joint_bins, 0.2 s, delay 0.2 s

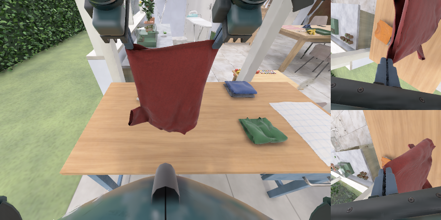R joints 119 40 -81 111 -95 95 -20, 473 -139 1276, 62 1 -79, -79 0 -62, 3. L joints 120 34 -83 109 85 -95 -16, 471 99 1275, 62 -1 -79, -79 1 -62, 2. Torso joints 445. Base. Head 0 45. Camera 110 0 1376, 71 0 -70, 0 -100 0

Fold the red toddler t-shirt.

128 128 128 128 128 128 128 5 128 128 128 129 128 128 128 1 128 142 104 128 128 128
